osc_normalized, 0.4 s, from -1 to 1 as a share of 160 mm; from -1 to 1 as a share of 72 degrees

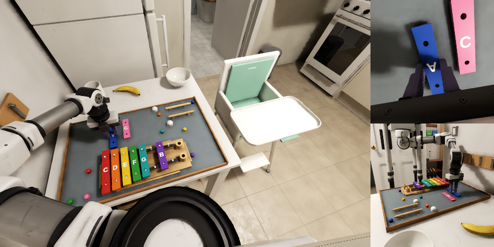R 699 257 42, -1 0 -100, 15 -99 0, 27. Base. Camera 245 -11 645, 61 -9 -79, -14 -99 0

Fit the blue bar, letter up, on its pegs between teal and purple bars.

[-0.110, -0.137, 0.233, 0.001, -0.002, -0.332, 1.00, 0.000, 0.000, 0.000]
